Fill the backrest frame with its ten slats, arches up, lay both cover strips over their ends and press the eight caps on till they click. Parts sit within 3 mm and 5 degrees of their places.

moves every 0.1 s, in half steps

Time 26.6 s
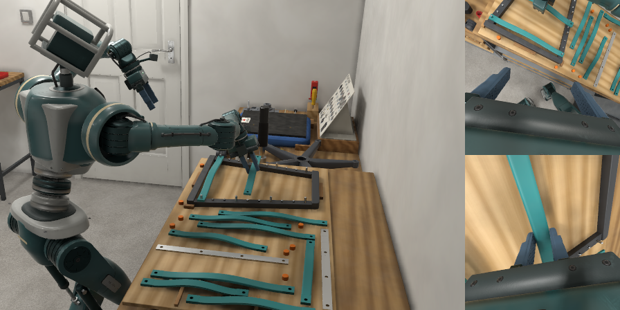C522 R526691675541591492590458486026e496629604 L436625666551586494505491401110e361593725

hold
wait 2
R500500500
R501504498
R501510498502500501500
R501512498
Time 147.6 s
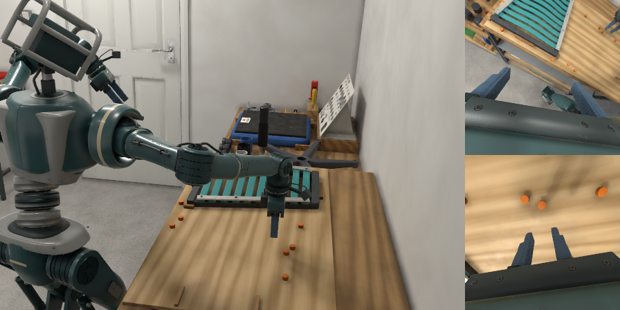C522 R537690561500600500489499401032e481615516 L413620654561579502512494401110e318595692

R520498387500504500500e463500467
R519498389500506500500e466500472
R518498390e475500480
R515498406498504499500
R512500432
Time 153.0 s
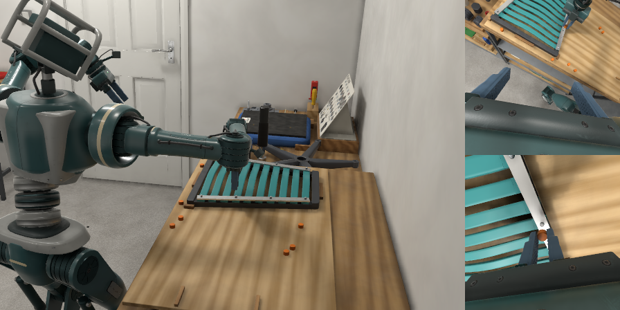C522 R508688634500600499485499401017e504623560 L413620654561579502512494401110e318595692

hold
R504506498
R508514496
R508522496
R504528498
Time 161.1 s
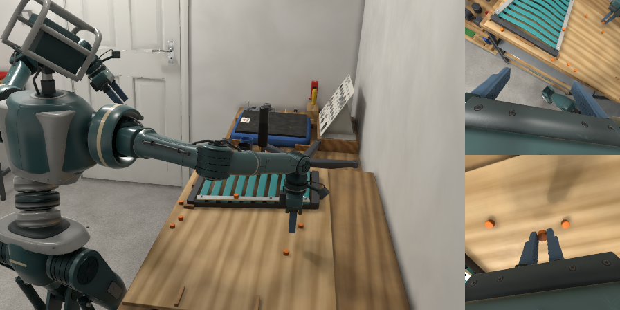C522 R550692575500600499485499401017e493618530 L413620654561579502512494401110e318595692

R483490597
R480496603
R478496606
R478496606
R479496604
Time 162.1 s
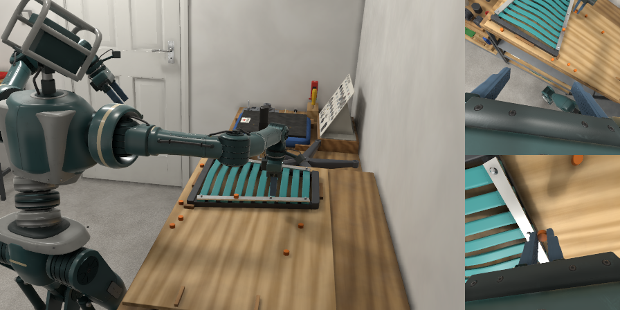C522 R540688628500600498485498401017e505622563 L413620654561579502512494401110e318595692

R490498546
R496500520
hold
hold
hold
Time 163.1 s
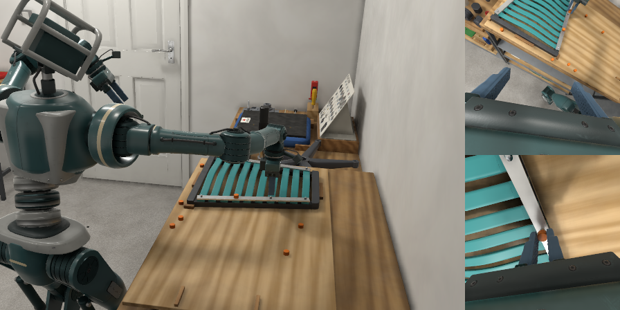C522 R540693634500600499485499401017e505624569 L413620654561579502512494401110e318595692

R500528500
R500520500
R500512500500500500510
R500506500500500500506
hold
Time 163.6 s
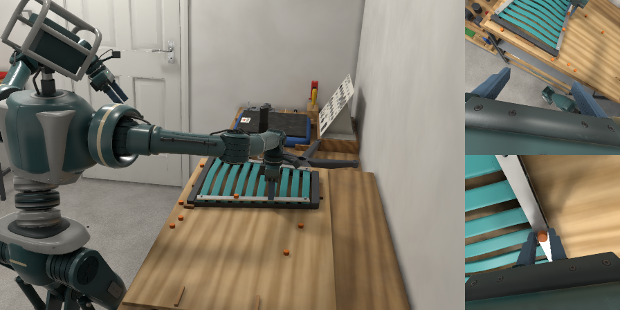C522 R540697634500600499485499401023e505625569 L413620654561579502512494401110e318595692

hold
R500496500
R500486500
R500478500
R500482500
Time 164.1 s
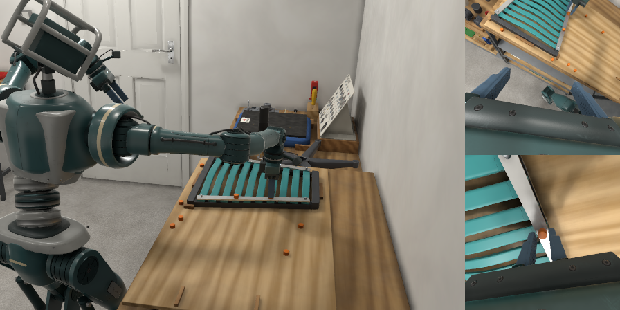C522 R539694634500600499485499401023e505624569 L413620654561579502512494401110e318595692

R500490500
hold
hold
R499500502500500500477
hold
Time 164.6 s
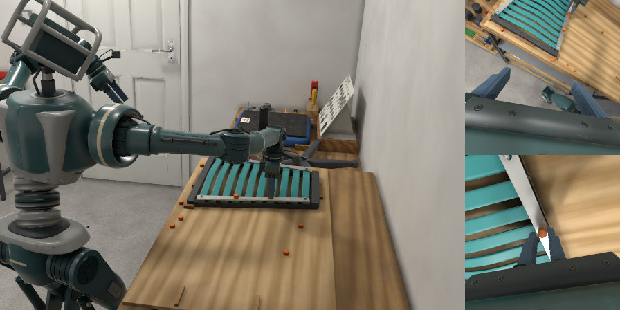C522 R539693634500600499485499401016e505624569 L413620654561579502512494401110e318595692

hold
hold
hold
hold
R500502500
R500514500
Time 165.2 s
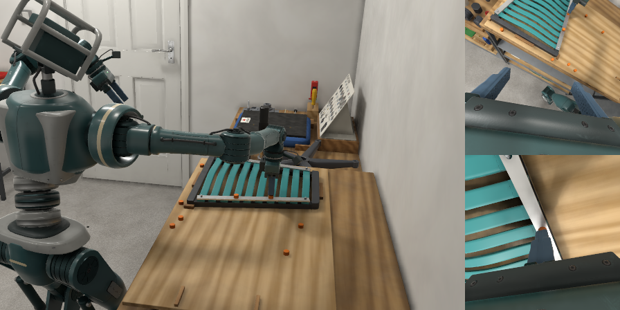C522 R539694634500600499485499401000e505624569 L413620654561579502512494401110e318595692

R501526498
R500532497
R500542497
R500544497
hold
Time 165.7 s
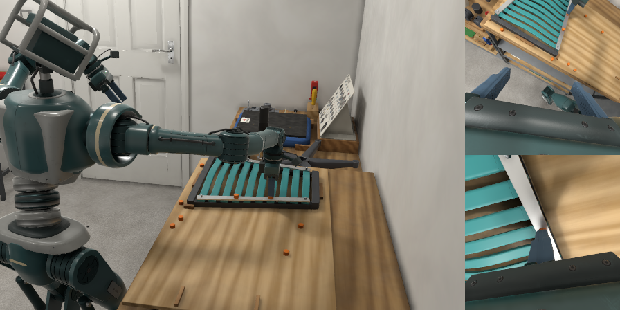C522 R539695634501600500484500401000e505625569 L412620654561579502511494401110e318595692

hold
hold
R500528497
R500510497
R500486487
R502464473500500500532
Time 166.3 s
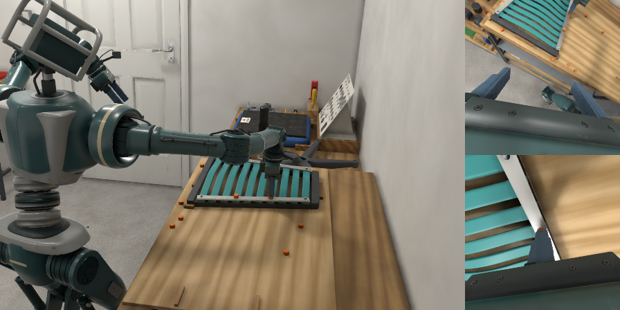C522 R540693633500600498485498401000e505624568 L413620655561579502512494401110e318595692

R503460446
R507476423
R509494404
R509500394
R508502390
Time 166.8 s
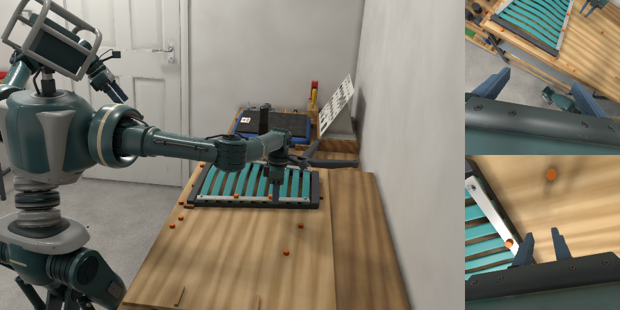C522 R541688610500600499485499401032e502621550 L413620654561579502512494401110e318595692

R509502388
R510504390e468492425
R510502390e466494428
R509502391e465498435
R509502391
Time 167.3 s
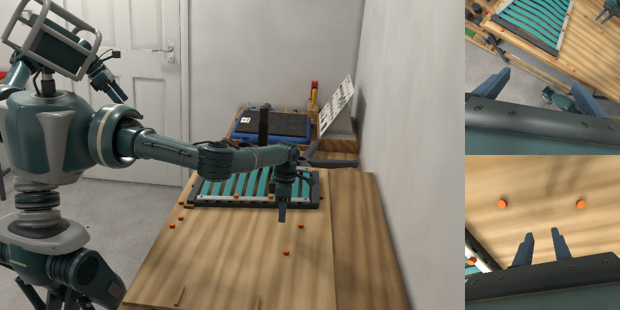C522 R544689581500600499485499401032e493619530 L413620654561579502512494401110e318595692

R508504393
R508502398
R507502423
R505502450
R503502477
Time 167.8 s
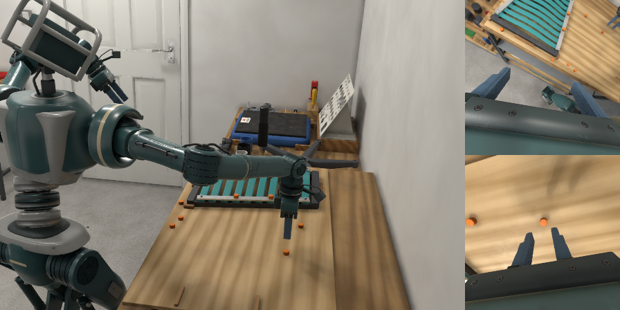C522 R546690562500600499485499401032e485617520 L413620654561579502512494401110e318595692

hold
hold
hold
R500514500
R500534500e505510504
R500556500
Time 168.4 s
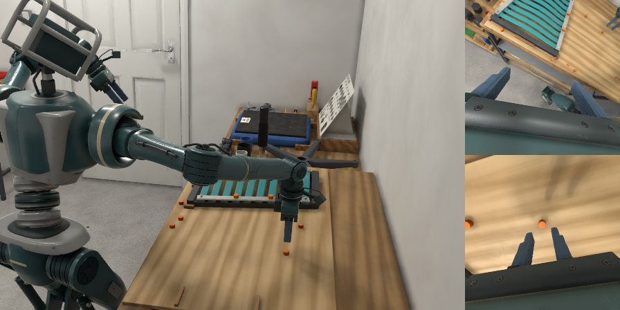C522 R546693561500600499485499401032e486618520 L413620654561579502512494401110e318595692

R502566501
R500558500
R500538500
R500518500
R500506500
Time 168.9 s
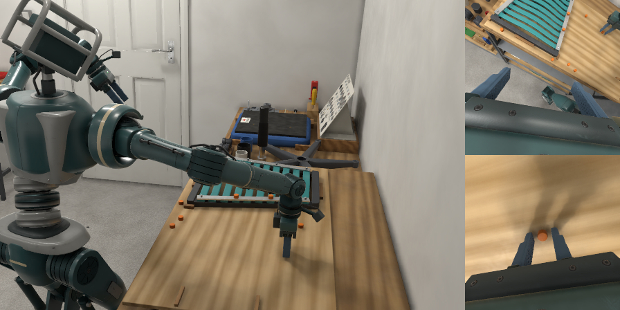C522 R546705561500600499485499401032e488619523 L413620654561579502512494401110e318595692

hold
R500500500500500500468
hold
hold
hold
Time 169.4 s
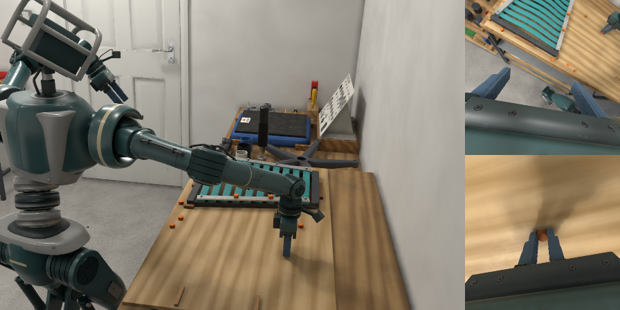C522 R546705561500600499485499401017e488619523 L413620654561579502512494401110e318595692

hold
hold
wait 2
R500488500
R500474500
R498452499
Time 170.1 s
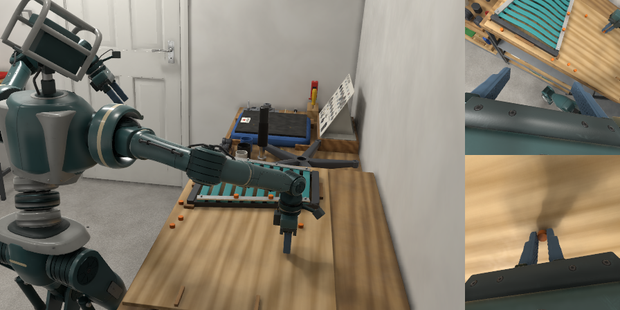C522 R546701561500600499485499401017e488619523 L413620654561579502512494401110e318595692

R498438499e486498483
R500444500e489504485
R500462500e494504492
R502482501e498498499
hold
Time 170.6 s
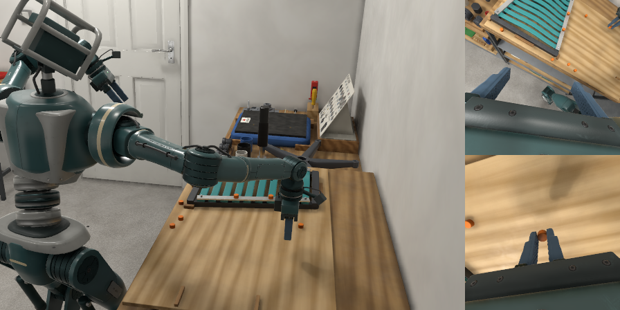C522 R546691561500600499485499401017e485618520 L413620654561579502512494401110e318595692

hold
hold
B501501499
B503504496
B507508493
B511512489
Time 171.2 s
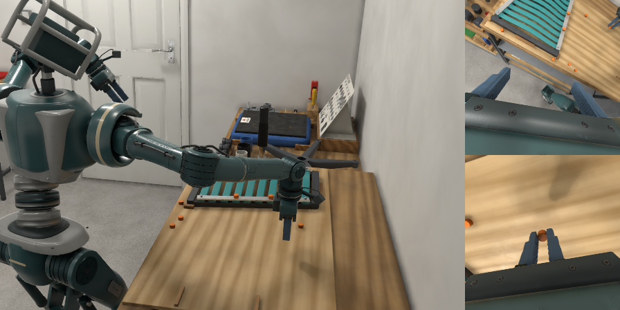C522 R545691561500600499484499401017e484618520 L413620655561579502511494401110e318595694

B514516485
B517519481
B520523478
B524526474
R499500502 B527529471
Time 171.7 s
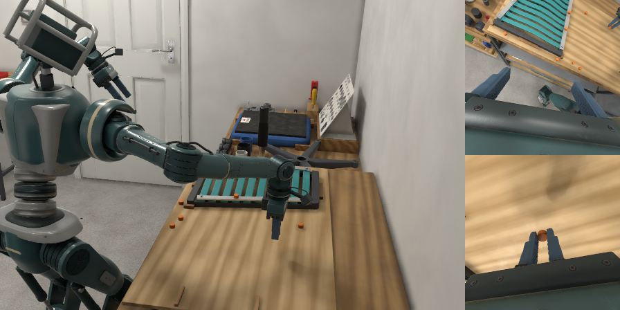C522 R536691561500600499476499403017e473618526 L412620667561579497502494400110e321595710

B529531469
B530534467
B532536465
B534537464
B535537463
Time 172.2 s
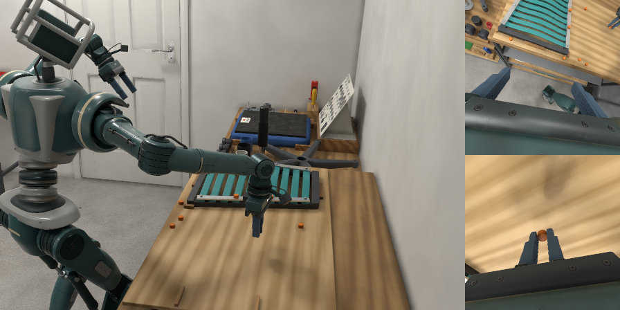C522 R522691564500600499464499407017e456618536 L413620684560579489490494401110e327595738

B536538462
B536539461
B535539462
B535538463
B534537464
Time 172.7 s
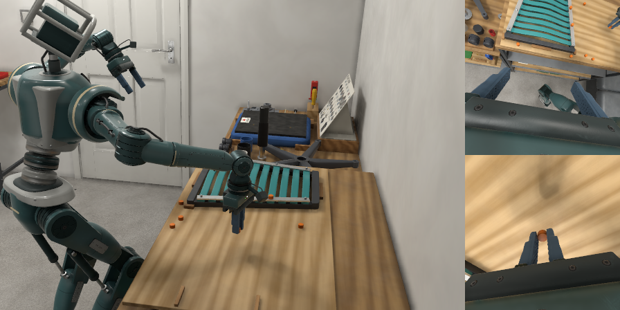C522 R508691569499600499451499413017e439618550 L416620703558579481476494403110e339595768

B533535465
B530533466
B528531469
B526529472
B524526475
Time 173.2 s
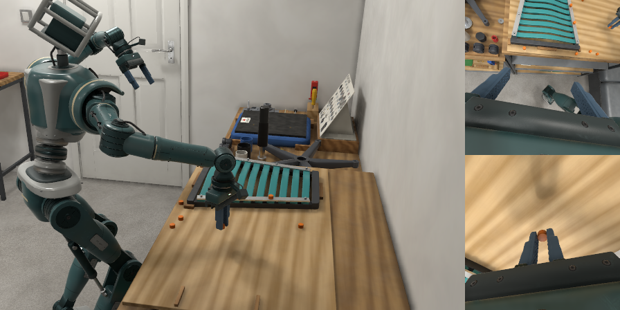C522 R497691574499600499442499419017e426618563 L421620718555579474465494406110e352595792

B521523478
B517519481
B513516484
B510512488
B507508493
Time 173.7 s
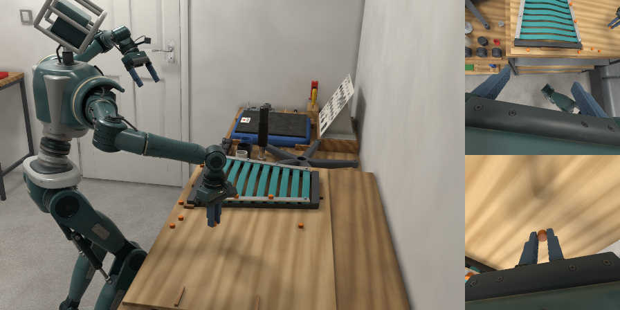C522 R491691577499600499437499422017e419618572 L424620725554579471460494409110e361595804

hold
hold
hold
hold
hold
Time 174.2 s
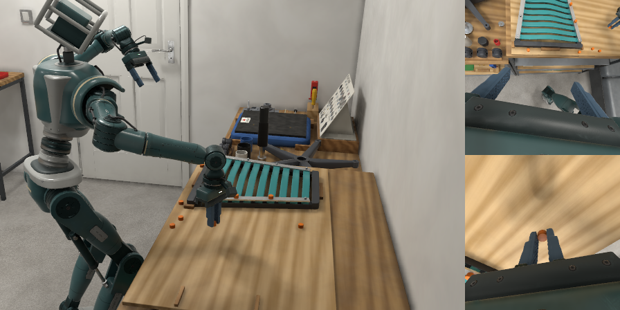C522 R491691577499600499437499423017e419618572 L424620725553579471460494409110e362595805

hold
hold
R500500516500498500500
R500500538500496500500
R501498571500494500500
R502498595500490500500
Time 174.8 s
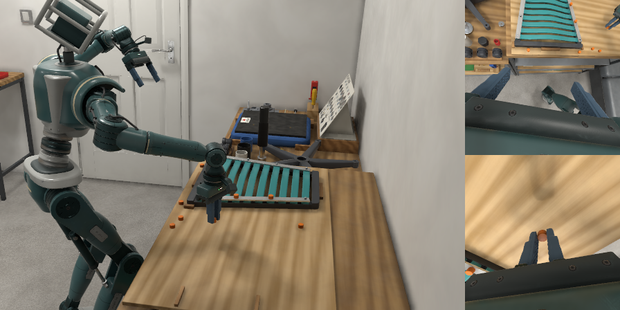C522 R491691585499600499439499421017e419618573 L424620725553579471460494409110e362595805

R504498609500488500500
R501498612500488500500
R500498614502488501500e538510513
R500498617502488501500
R501498615500490500500
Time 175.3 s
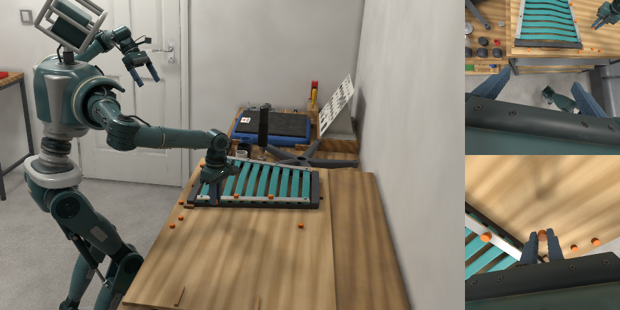C522 R492690614499600499448499415017e429619576 L424620725553579471460494409110e362595805

R501498615500490500500
R503496613500488500500
R501498615500488500500
R500498614502488501500
R500498614502488501500
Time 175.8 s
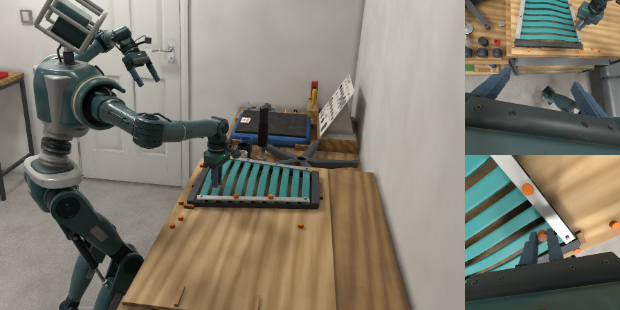C522 R492690644499600499457498410017e445621587 L424620725553579471460494409110e362595805

R501498612500488500500
R501498615501488498500
R501498615501488498500e562502576
R501498615500490500500e558498584
R504496615500490500500
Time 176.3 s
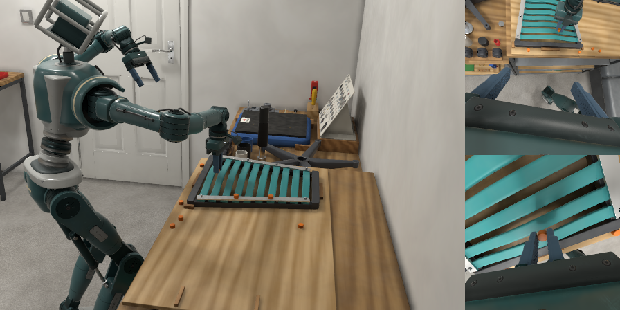C522 R492689674500600498466498406017e462622606 L424620725553579471460494409110e362595805

R501498615500488500500
R500498614501488498500
R500498614501488498500
R501498615500488500500
R501498612500488500500
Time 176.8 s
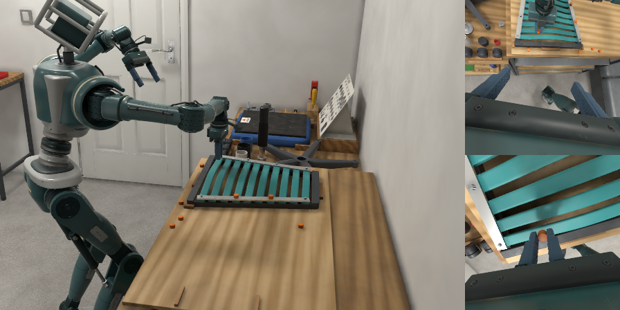C522 R492689704500600498477498403017e472624633 L424620725554579471460494409110e362595805

R501498609503490500500
R502498602503490500500
R501498581501492498500
R500498554500494500500
R501498524
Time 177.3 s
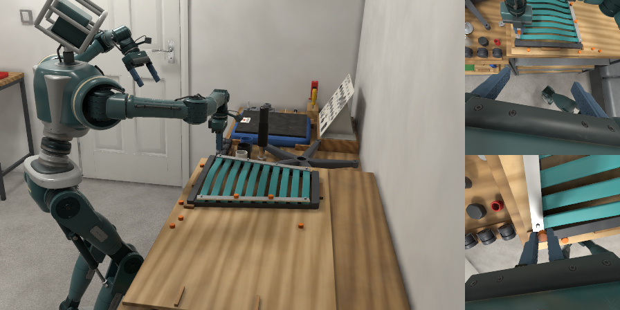C522 R492688726500600499484499401017e472625655 L424620725553579471460494409110e362595805

hold
R500500500501500498500
hold
R500500500
hold
